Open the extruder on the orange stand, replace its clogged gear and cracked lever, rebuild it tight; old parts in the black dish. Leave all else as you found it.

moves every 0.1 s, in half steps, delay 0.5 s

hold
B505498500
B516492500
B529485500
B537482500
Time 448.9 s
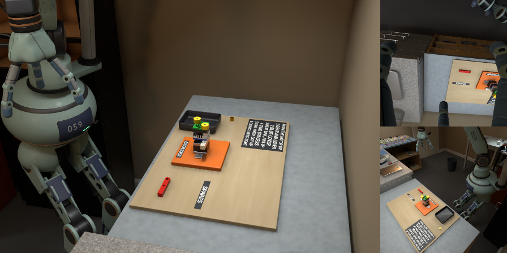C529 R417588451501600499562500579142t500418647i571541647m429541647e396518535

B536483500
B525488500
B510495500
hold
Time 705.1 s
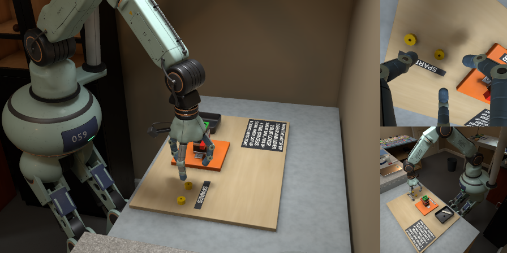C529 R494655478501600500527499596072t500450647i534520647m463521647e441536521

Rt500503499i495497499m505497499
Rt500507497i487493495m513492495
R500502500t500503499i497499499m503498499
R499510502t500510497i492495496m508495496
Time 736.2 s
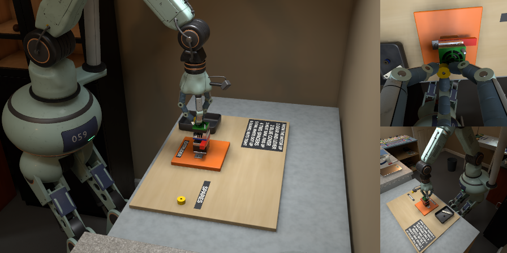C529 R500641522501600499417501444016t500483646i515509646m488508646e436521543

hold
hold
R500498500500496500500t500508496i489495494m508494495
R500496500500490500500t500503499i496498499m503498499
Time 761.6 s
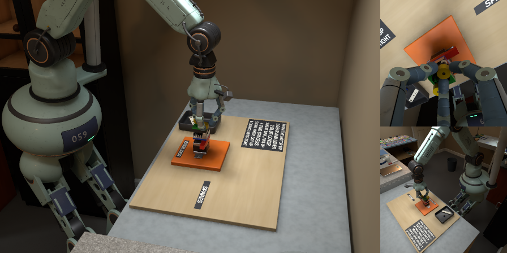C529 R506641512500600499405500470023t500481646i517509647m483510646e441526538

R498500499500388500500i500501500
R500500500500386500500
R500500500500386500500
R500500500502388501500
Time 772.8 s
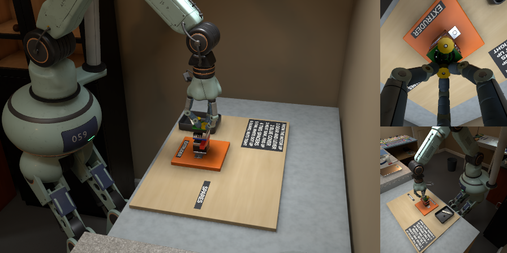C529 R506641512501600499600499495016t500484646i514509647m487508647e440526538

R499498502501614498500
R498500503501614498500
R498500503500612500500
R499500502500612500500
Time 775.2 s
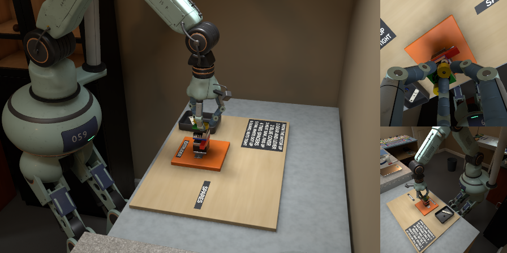C529 R505641513501600500405501470024t500479646i518510646m485509646e440525539

R500500500500386500500m499500500
R500500500500386500500
R500500500499388502500
R500500500499386502500
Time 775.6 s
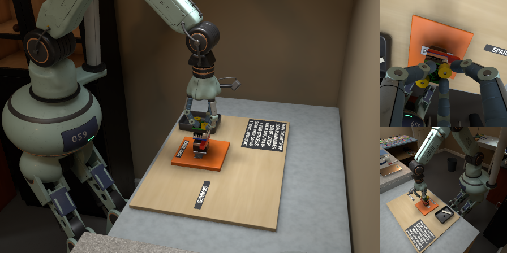C529 R505641513501600499460500408026t500478647i519510646m483510647e440526539

R500500500502388501500
R500500500500390500500
R500500500500386500500
R500500500500386500500
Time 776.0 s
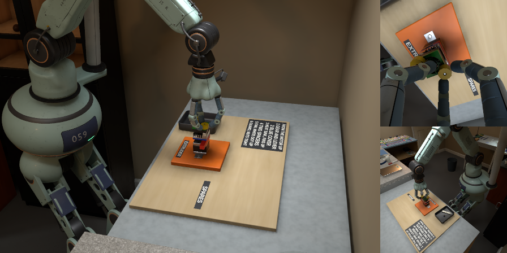C529 R505641513501600499544499410026t500478647i519510646m482510647e440525539

R500500500499388502500
R500500500499386502500
R500500500500388500500
R500500500500388500500
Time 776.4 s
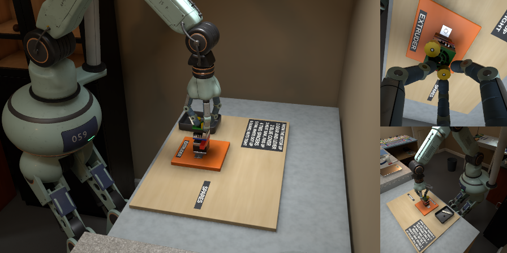C529 R505641513501600500597499474027t500479647i519510646m482510647e440526539

R500500500500388500500
R500500500500386500500i501500501
R500500500500386500500
R500500500500388500500
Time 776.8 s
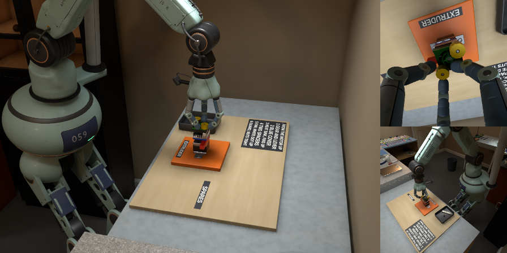C529 R505641513501600500583499556027t500479647i519510646m482510647e440526539

R500500500500386500500
R500500500498390499500
R500500500498396499500
R500500500500436500500
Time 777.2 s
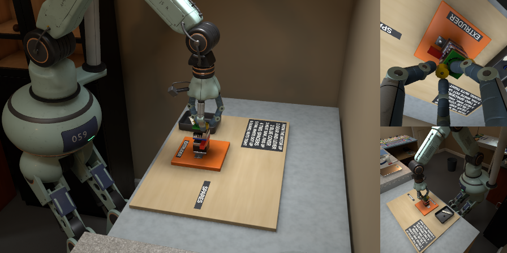C529 R505641513501600500522500598026t500479647i518510646m482510647e440526538

R500500500500478500500
hold
hold
R500500500500504500500t500506500i495497500m505498500
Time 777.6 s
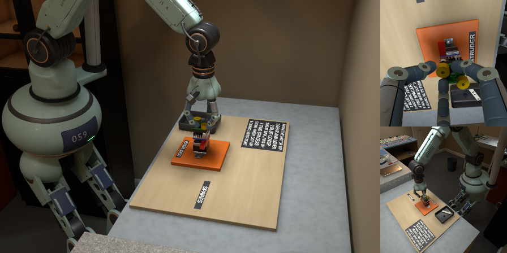C529 R505641513501600500433501574027t500479647i519511647m482510647e440526538

R500500500500510500500
R500500500500518500500t500506500i495497500m505497500
R500500500500532500500t500500499i499499499m505497500
R500500500500566500500m505497500
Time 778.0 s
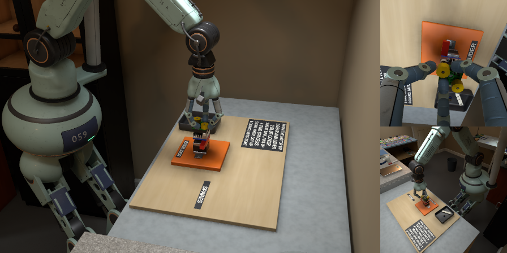C529 R505641513501600500420501560027t500479647i519511647m482510647e440526539

R501502498500598500500t500506498i493497497m504498498
R501500498500608500500t500512496i488494495m508495495
R501500498500612500500t500515494i484491492m512492491
R501500498500614500500m513491491
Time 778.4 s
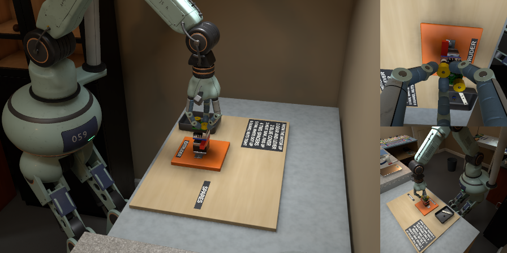C529 R505641513501600500427501568019t500482648i516509648m486508647e440526539

R498500499500614500500i485490492
R498500499500614500500i486489492
R498500499501614498500
R498500499501614498500
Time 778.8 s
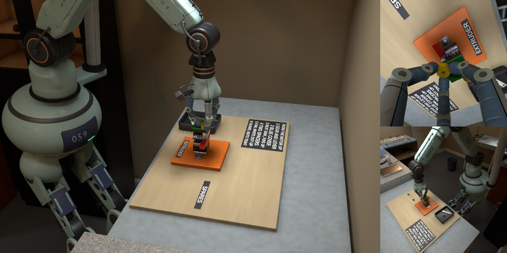C529 R506641512501600499489501599017t500483647i514509647m487508647e440526538

R498500499500614500500
R498500499502612501500
R498498499501614498500
R498500499500614500500
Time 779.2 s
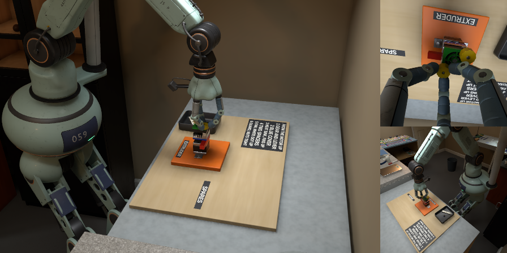C529 R506641512501600499568500573016t500483647i514509647m487508646e441526538

R497500501500612500500
R497498501500614500500
R497498501500614500500
R497500501500610500500
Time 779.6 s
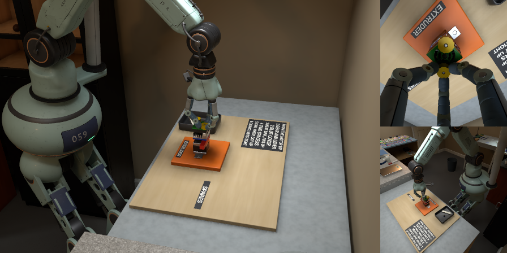C529 R506641512501600500600499495016t500483647i514509647m488508646e441526538

R497500501500612500500i486488491
R499498502500614500500
R498498503500614500500
R499500502498612499500
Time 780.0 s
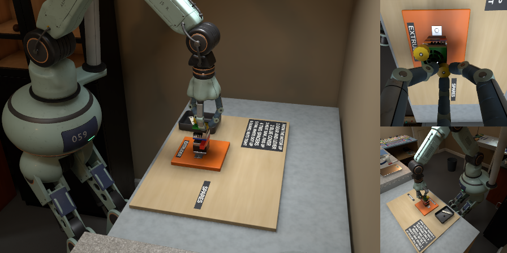C529 R505641512501600500561499421016t500483647i514509647m488508646e440526538

R499498502498612499500
R499498502500612500500
R501500503500612500500
R501498503500610500500m511490493
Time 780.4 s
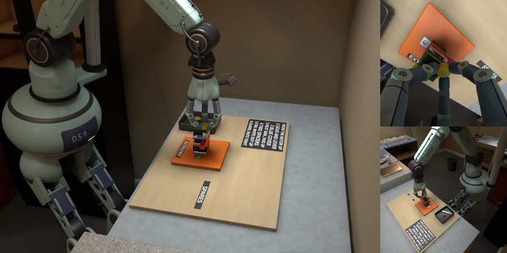C529 R505641512501600500480500402016t500483647i515509647m488508646e440526538

R502498501500604500500
R500498500500568500500
hold
hold
